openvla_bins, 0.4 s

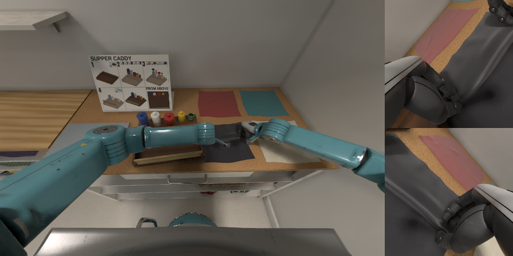R 254 49 651, -1 61 79, -14 -78 61, 21, tips 16 32 122, 21 66 124, 4 70 124. L 72 55 643, 1 60 80, -14 79 -59, 0, tips 16 -33 123, 21 -47 124, 4 -44 124. Base. Head 0 52. Camera 1356, 0 -62 -79

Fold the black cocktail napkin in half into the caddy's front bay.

128 131 126 128 128 128 0 128 132 127 128 123 127 128 122 126 128 128 128 128 128 128 0 128 128 128 128 128 128 128 128 128 128 128 128 128 128
